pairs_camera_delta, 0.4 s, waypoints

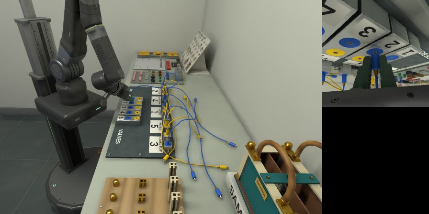R -164 -41 1018, 40 34 85, -78 -37 52, 12. Camera 570, 4 -85 -53

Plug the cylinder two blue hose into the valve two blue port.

position x=+0 y=+13 z=+9 rotation rx=-0.4 ry=-0.3 rz=+0.4 grip=-12
